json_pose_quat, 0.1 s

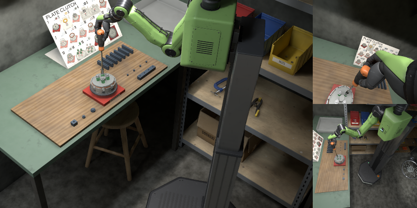R 538 -264 1160, 13 16 -98, 76 -65 0, 23, tips 15 24 124, 24 64 125, 6 60 125, -10 41 57. Base. Camera -8 1325 2317, 12 -72 -69, -98 -20 4
{"arm": {"position": [0.538, -0.264, 1.160], "rotation": [0.044, -0.905, -0.413, -0.092], "gripper": 0.023, "thumb": [0.015, 0.024, 0.124], "index": [0.024, 0.064, 0.125], "middle": [0.006, 0.060, 0.125], "ring": [-0.010, 0.041, 0.057]}, "base": [0.000, 0.000, 0.000]}

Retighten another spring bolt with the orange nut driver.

{"arm": {"position": [0.535, -0.252, 1.162], "rotation": [0.051, -0.903, -0.412, -0.108], "gripper": 0.008, "thumb": [0.016, 0.043, 0.119], "index": [0.022, 0.055, 0.122], "middle": [0.006, 0.051, 0.121], "ring": [-0.010, 0.043, 0.056]}}
